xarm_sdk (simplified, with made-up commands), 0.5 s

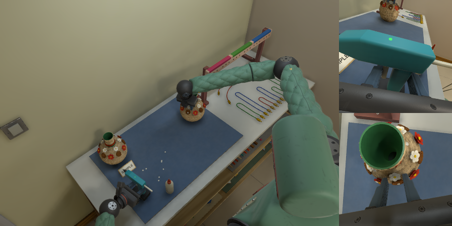R 790 -333 936, 10 -26 -96, -93 -36 0, 31. L 613 165 887, 16 -92 -37, -98 -18 1, 46. Base. Camera 53 427 2083, 51 -42 -75, -67 -74 -4
right.set_servo_cartesian([790.2, -332.6, 935.7, -179.8, -16.4, -69.2])
right.set_gripper_position(238)
left.set_servo_cartesian([613.0, 165.3, 887.5, 178.2, -68.5, -77.9])
left.set_gripper_position(357)
base.move(0.0, 0.0, 0.0)

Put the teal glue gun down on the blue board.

right.set_servo_cartesian([777.1, -318.1, 961.8, -179.8, -16.4, -69.3])
left.set_servo_cartesian([612.9, 165.0, 872.9, 178.0, -68.5, -77.4])
left.set_gripper_position(350)
